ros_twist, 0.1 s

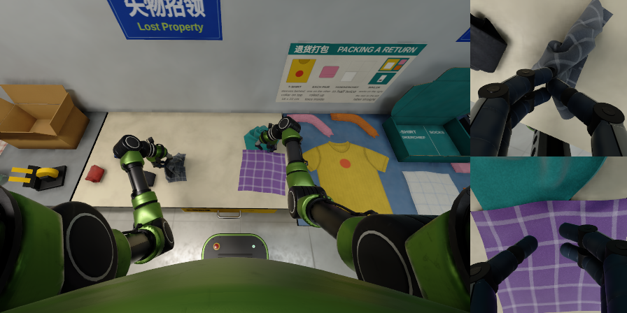R 605 -162 883, 7 -1 -100, -10 -100 0, 22, tips 0 -20 146, 12 19 147, -12 19 146. L 493 345 936, 7 6 -100, 40 -92 -2, 0, tips 0 7 145, 12 -5 147, -12 -4 146. Base. Head 0 62. Camera 98 1 1754, 47 0 -88, 0 -100 0

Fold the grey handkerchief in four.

right_twist: {linear: {x: 0.000, y: 0.000, z: 0.000}, angular: {x: 0.00, y: 0.00, z: 0.00}}
right_gripper: {position: 0.022}
right_thumb: {thumb_x: 0.000, thumb_y: 0.000, thumb_z: 0.000}
right_index: {index_x: 0.000, index_y: 0.000, index_z: 0.000}
right_middle: {middle_x: 0.000, middle_y: 0.000, middle_z: 0.000}
left_twist: {linear: {x: -0.081, y: 0.064, z: -0.005}, angular: {x: 0.06, y: -0.01, z: -0.45}}
left_gripper: {position: 0.000}
left_thumb: {thumb_x: 0.000, thumb_y: 0.000, thumb_z: 0.000}
left_index: {index_x: 0.000, index_y: 0.000, index_z: 0.000}
left_middle: {middle_x: 0.000, middle_y: 0.000, middle_z: 0.000}
cmd_vel: {linear: {x: 0.000, y: 0.000}, angular: {z: 0.00}}
head: {pan: 0.00, tilt: 0.00}
